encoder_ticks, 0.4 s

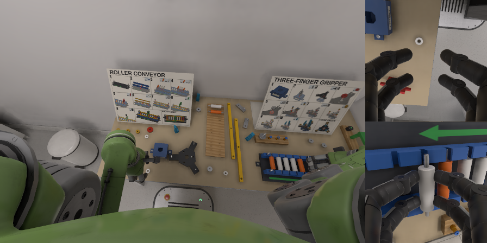R joints 64 23 31 36 139 134 -23, 309 -591 61, 1 33 -95, 0 95 33, 14, tips 19 -14 147, 18 16 146, -18 16 146, -18 -14 146. L joints -7 -63 49 128 63 -152 74, 216 179 161, 0 0 -100, -100 -6 0, 33, tips 18 25 146, 18 -25 147, -18 -25 147, -18 25 147. Torso joints 762. Base. Camera 95 3 810, 47 4 -88, 8 -100 0
2781,2305,2400,2452,3629,3574,1785,14,19,-14,147,18,16,146,-18,16,146,-18,-14,146,1965,1327,2607,3508,2767,323,2888,33,18,25,146,18,-25,147,-18,-25,147,-18,25,147,762,0,0,2048

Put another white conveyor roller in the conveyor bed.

2781,2326,2349,2451,3664,3520,1815,0,19,2,139,18,-7,136,-18,-6,136,-18,8,136,1966,1327,2607,3508,2767,323,2888,33,18,24,146,18,-25,146,-18,-25,146,-18,25,146,762,0,0,2048
